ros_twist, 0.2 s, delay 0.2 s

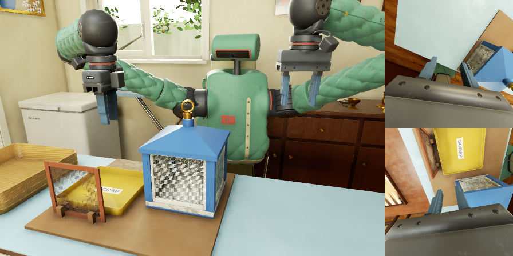R 711 -399 283, -1 1 -100, -98 19 1, 30. L 699 71 322, 0 0 -100, 0 -100 0, 56. Camera 1340 -159 455, -95 -4 -30, -4 100 -1

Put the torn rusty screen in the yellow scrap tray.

right_twist: {linear: {x: 0.068, y: -0.154, z: -0.113}, angular: {x: 0.02, y: 0.02, z: -0.08}}
right_gripper: {position: 0.030}
left_twist: {linear: {x: -0.001, y: 0.002, z: 0.001}, angular: {x: 0.00, y: 0.00, z: 0.00}}
left_gripper: {position: 0.056}
